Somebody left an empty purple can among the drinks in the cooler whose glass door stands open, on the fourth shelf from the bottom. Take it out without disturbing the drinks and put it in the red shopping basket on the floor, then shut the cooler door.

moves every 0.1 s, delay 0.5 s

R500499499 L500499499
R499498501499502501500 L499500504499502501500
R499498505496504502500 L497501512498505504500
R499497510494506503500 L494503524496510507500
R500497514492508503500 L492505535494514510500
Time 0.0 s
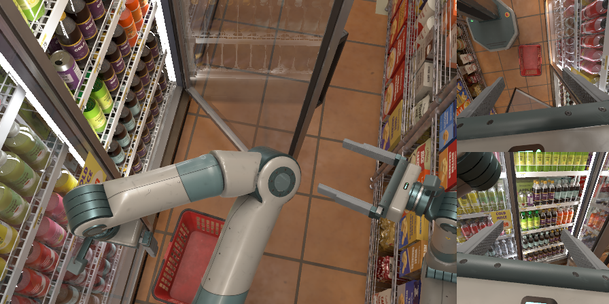C566 R561731350415522548551514585128e643795299 L446741306500600500402500520128e522699330

R500496515491509503500 L491506543493517511500
R500496514491510504500 L490506546493518512500e520534502
R499496514491510504500 L490505547493518512500e518532501
R499496513491510504500 L489505547493518513500e516530500
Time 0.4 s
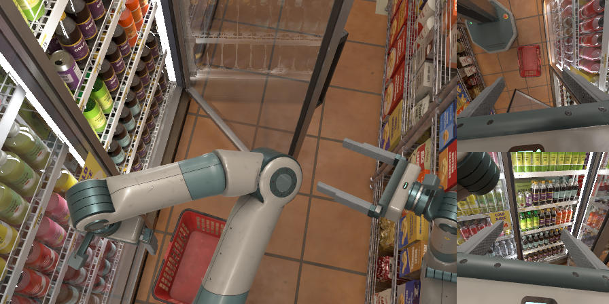C566 R561731351416522550554518582128e642794300 L446742309496600498403497525128e525703330

R499495514491509504500 L489505547493519513500
R500496514491509504500 L489505548493519513500
R499496515491509504500 L490505549493519513500
R499496514492510503500 L490504549493519513500
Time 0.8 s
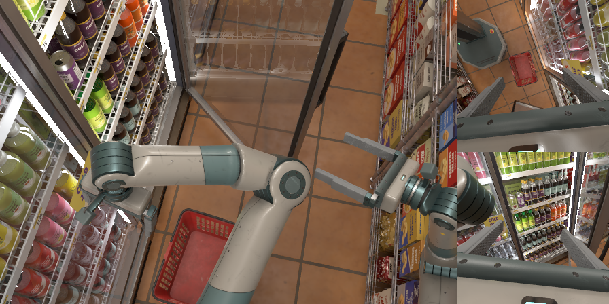C566 R561730357421525557562530573128e640791302 L442744325481598490412488545128e531714331

R499496514492510503500 L489504549493519513500e500531505
R500496513491510504500 L488504550493519513496e493539509
R500497514491509504500 L488504550493518513500e488542511
R499497514491509504500 L489504551493518512500e485544511
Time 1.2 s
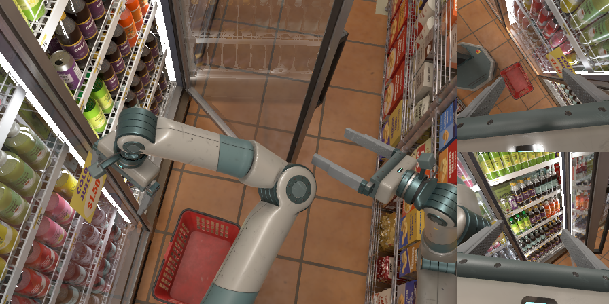C566 R561728363427528563568542560128e638788305 L439746344462592487429480567128e535724332

R499496514491509503500 L489503552493519512500e484540509
R500497513491510504500 L489503552493519512495e481538509
R500496512492509503500 L489502552493519513500e481533508
R500497510493508503500 L489503552493519513495e484527506
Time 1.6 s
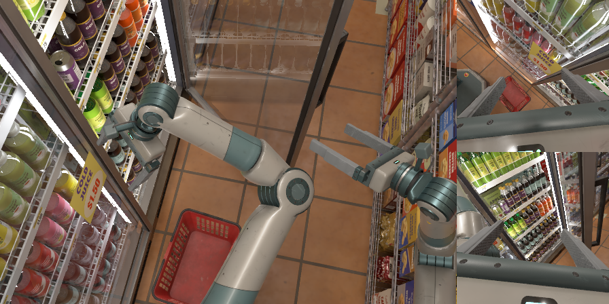C566 R561728368434532568572550547128e635784308 L435748362446583489449478583124e533736334

R500497507495505502500 L489502554493519513500e485521505
R500498503 L488501555493519513492
L488500557493519513500
L487499559493519513481
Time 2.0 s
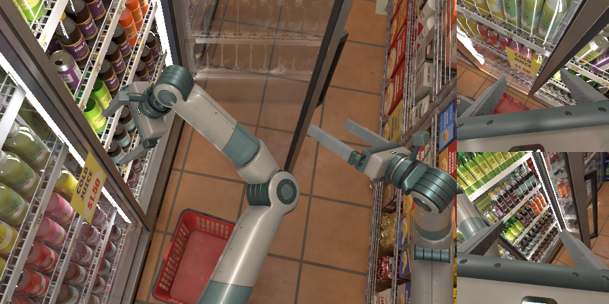C566 R561727373440537571574558533128e631780311 L431749381432574495472481594114e527748337

L485499562494519512500
L481497564494518511481
L475498561495515510500
L468500556496513508500
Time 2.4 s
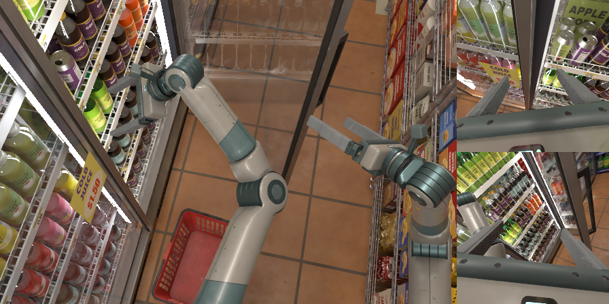C566 R561726375442538572575560529128e630778313 L427750400422562505496488599091e522754339

L463505545498510506500
L460509535499507504500
L462511524500505503500
L467510515
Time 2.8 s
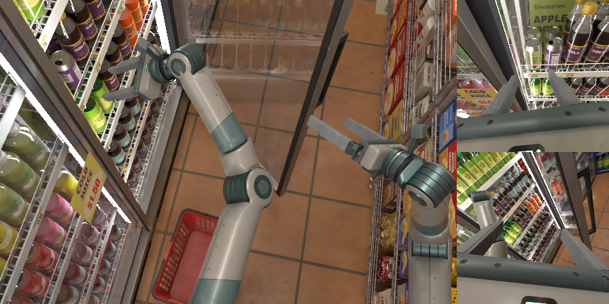C566 R561726375442538572575560529128e630778313 L420750422416553516516497599068e512754343

L477506507
L488502502
hold
hold
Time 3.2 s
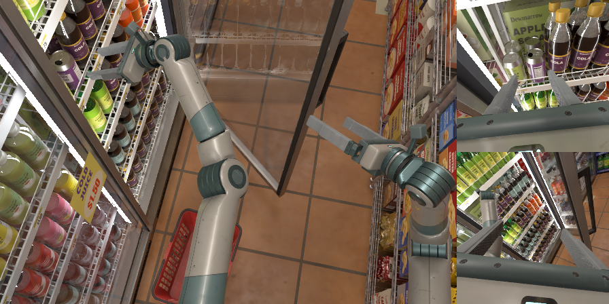C566 R561726375442538572575560529128e630778313 L407754435415549521524501597068e496752346

L500498498500500500500
L500498498
hold
hold
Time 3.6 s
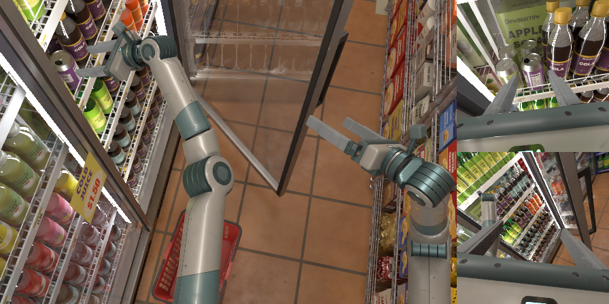C566 R561726375442538572575560529128e630778313 L403756436415549522525500597068e491751347

hold
R501499498 L501498497
R501498497 L502497496
L502496496
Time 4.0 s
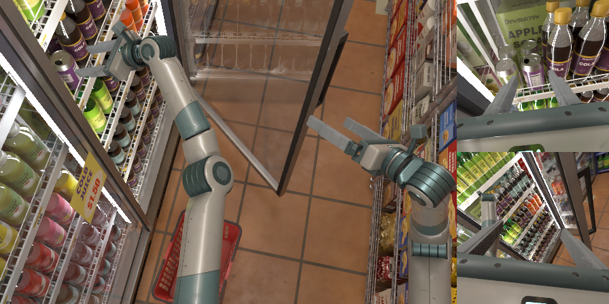C566 R561726375442538572575560529128e630778313 L403756436415549522525500597068e491751347

R501498497
hold
R501499498
hold
hold
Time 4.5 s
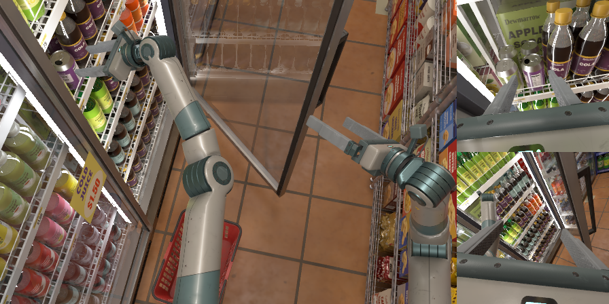C566 R561726375442538572575560529128e630778313 L403755436415549522525500597068e492751347

L491503501
L481507503
L471511506
L469513507
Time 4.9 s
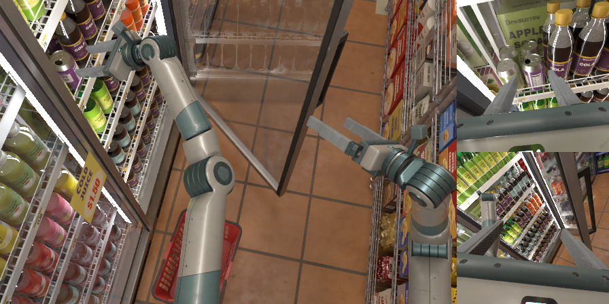C566 R561726375442538572575560529128e630778313 L403755436415549522525500597068e492751347

L470512506
L474511505
L479508504
L483507503
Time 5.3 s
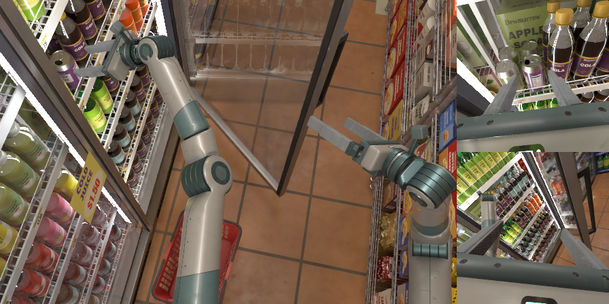C566 R561726374442538572575560529128e630778313 L398757437415548522525500597068e486750347

L486505502
L488505501
L492504500
L496502499
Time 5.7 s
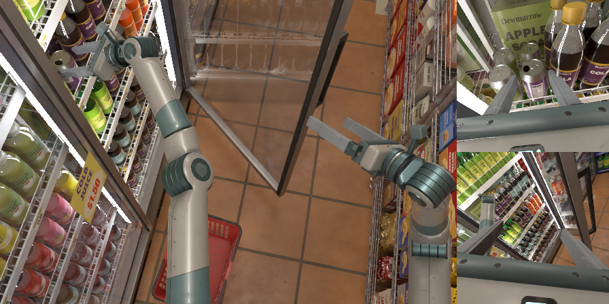C566 R561726375442538572575560529128e630778313 L389761440415549521525500597068e475748348

hold
hold
hold
hold
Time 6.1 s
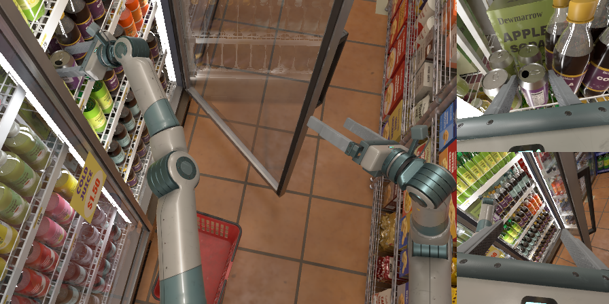C566 R561726374442538572575560529128e630778313 L383764441415548522525500597067e468745347

hold
L502498496
L503498495
hold
hold
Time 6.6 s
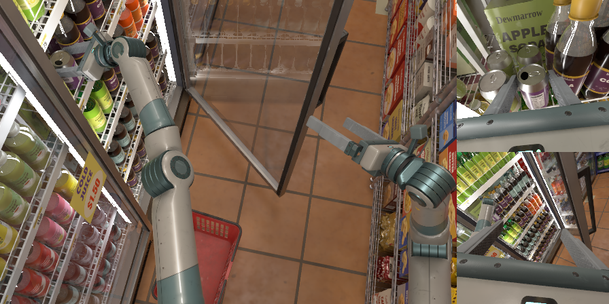C566 R561726375442538572575560529128e630778313 L383764442415549522525500597068e467745347

hold
hold
L501498497500500500497
hold
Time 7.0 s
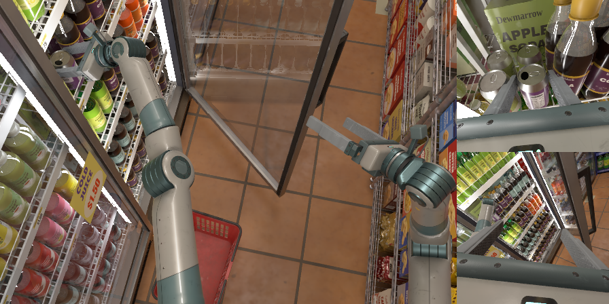C566 R561726375442538572575560529128e630778313 L383764441415549522525500597068e469746347

L501498496501500500497
L501498496
L502496496
L503486497
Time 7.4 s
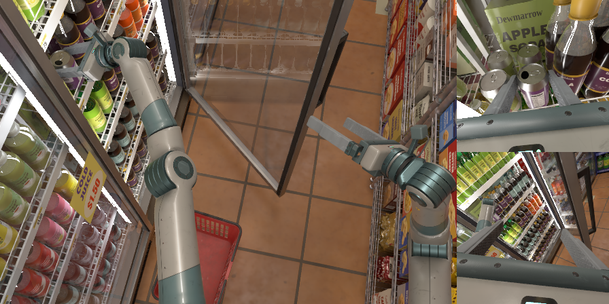C566 R561726375442538572575560529128e630778313 L383764441415549522525500597068e469746347

L503473496
L504461496
L506455495
L516458493
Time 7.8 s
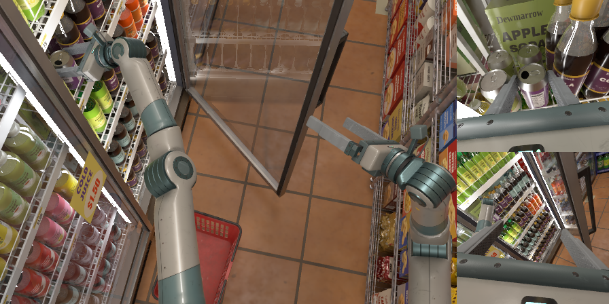C566 R561726375442538572575560529128e630778313 L383764441415549522525499597064e469746347

L529465490
L547478487
L561490484
L566503480499501500500
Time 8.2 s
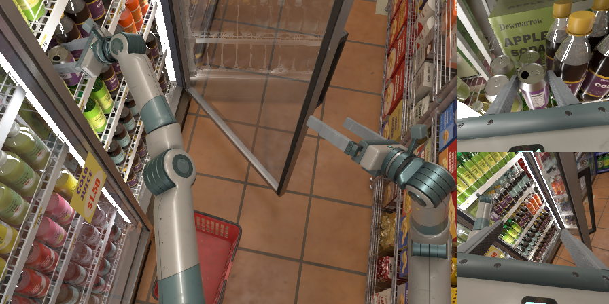C566 R561726375442538572575560529128e630778313 L384754441415549522525499597064e468739347

L563514476e565540492
L553529472499502499500
L543542469499503498500
L535552467498504496500
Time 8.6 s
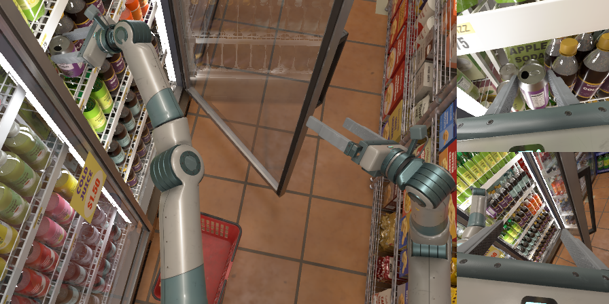C566 R561726374442538572575560529128e630778313 L394745439416549523526499597064e483740348

L530556467498504496500
L528557467498504496500
L528558467498504496500e535546473
L528558466498504496500e525553471
